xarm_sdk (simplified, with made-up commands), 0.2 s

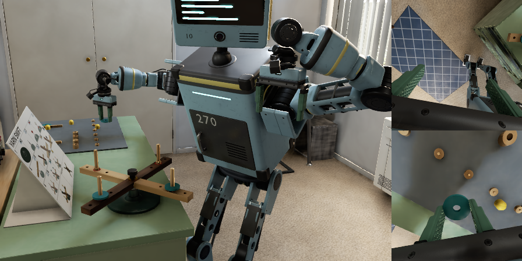R 85 -699 89, 0 -1 -100, 21 -98 1, 43. L 320 351 368, 0 -1 -100, 0 -100 1, 110. Base. Camera 1241 805 643, -74 -59 -31, -63 78 1
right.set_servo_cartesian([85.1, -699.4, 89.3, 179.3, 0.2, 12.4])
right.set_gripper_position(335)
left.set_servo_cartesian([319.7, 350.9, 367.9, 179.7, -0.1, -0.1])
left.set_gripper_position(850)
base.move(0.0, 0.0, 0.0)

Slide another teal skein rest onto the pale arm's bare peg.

right.set_servo_cartesian([120.3, -657.3, 99.3, 179.6, -0.1, 12.4])
right.set_gripper_position(259)
left.set_servo_cartesian([319.5, 351.1, 368.4, 179.6, -0.1, -0.1])
